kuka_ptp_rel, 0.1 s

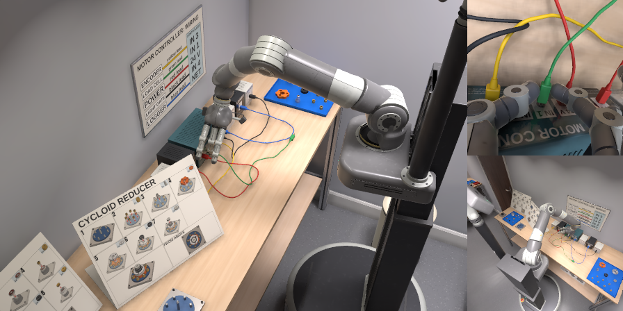R joints -14 61 -41 95 -86 -73 43, 644 -54 59, 10 37 -92, -8 93 36, 13, tips 0 -19 175, 30 94 177, 0 17 178, -30 95 176. Torso joints 871. Camera 126 1300 1346, 23 -70 -68, -96 -30 -1

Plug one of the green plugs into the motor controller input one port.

PTP_REL {A1 -0.91, A2 -0.41, A3 -0.40, A4 1.22, A5 0.38, A6 1.24, A7 -0.75}
GRIP(12.6)
